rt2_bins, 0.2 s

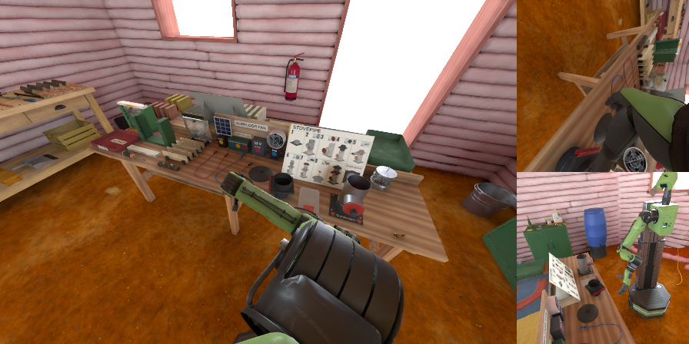R 445 -487 132, -28 -72 -63, 93 -3 -37, 96, tips 15 -20 118, 21 114 119, 4 115 121, -12 115 116. Base. Head -55 42. Camera 99 -69 724, 43 -61 -66, -82 -58 0

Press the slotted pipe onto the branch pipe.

0 125 119 128 137 112 88 0 128 128 128 128 128 128 128 128 128 128 128 128 128 128 128 128 128
